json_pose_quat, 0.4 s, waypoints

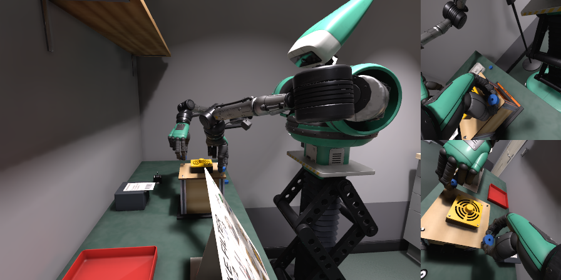R 521 -98 195, -1 -1 -100, 27 96 -2, 20, tips 14 28 124, 24 64 125, 6 63 125, -10 43 56, -22 41 51. L 379 38 189, 0 0 -100, 26 97 0, 20, tips 14 -28 124, 25 -63 125, 6 -63 125, -10 -43 56, -22 -42 51. Base. Camera 473 798 450, -7 -98 -21, -100 7 0
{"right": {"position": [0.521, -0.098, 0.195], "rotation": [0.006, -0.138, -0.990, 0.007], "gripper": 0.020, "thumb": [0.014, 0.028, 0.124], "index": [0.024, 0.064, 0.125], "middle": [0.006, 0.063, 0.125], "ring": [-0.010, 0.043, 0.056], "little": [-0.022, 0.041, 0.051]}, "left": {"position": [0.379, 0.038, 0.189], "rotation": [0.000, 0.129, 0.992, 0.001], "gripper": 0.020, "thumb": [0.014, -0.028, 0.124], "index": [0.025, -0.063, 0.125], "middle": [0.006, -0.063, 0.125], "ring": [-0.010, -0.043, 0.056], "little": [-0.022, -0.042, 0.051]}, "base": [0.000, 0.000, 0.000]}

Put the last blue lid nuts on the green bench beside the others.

{"right": {"position": [0.472, -0.126, 0.241], "rotation": [0.005, -0.164, -0.986, 0.006], "gripper": 0.005, "thumb": [0.016, 0.040, 0.121], "index": [0.023, 0.058, 0.123], "middle": [0.006, 0.058, 0.123], "little": [-0.021, 0.041, 0.051]}, "left": {"position": [0.372, 0.051, 0.209], "rotation": [0.000, 0.104, 0.995, 0.000], "gripper": 0.005, "thumb": [0.016, -0.039, 0.121], "index": [0.023, -0.057, 0.123], "middle": [0.006, -0.060, 0.124], "little": [-0.021, -0.042, 0.051]}}
